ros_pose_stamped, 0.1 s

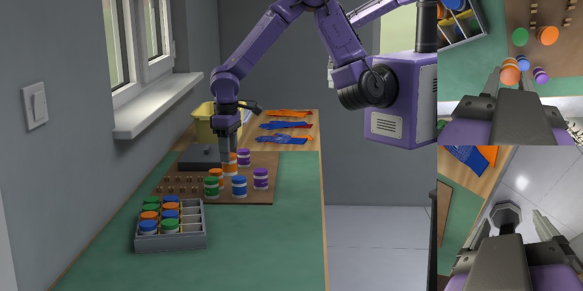R 513 -152 241, 0 0 -100, 0 -100 0, 94. L 299 530 151, 0 -1 -100, 53 -85 1, 42. Base. Camera -914 1364 604, 80 -53 -28, -56 -83 -5
right_pose: {position: {x: 0.5128, y: -0.1517, z: 0.2407}, orientation: {x: -1.000, y: 0.000, z: 0.000, w: 0.000}}
right_gripper: {position: 0.0940}
left_pose: {position: {x: 0.2985, y: 0.5302, z: 0.1514}, orientation: {x: 0.961, y: 0.276, z: 0.000, w: 0.005}}
left_gripper: {position: 0.0421}
base: {forward: 0.0000, left: 0.0000, turn_left: 0.000}

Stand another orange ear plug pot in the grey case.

right_pose: {position: {x: 0.5127, y: -0.1515, z: 0.2409}, orientation: {x: -1.000, y: 0.000, z: 0.000, w: 0.000}}
left_pose: {position: {x: 0.2539, y: 0.5968, z: 0.1512}, orientation: {x: 0.951, y: 0.309, z: -0.001, w: 0.001}}
left_gripper: {position: 0.0323}
base: {forward: -0.0001, left: 0.0000, turn_left: 0.000}
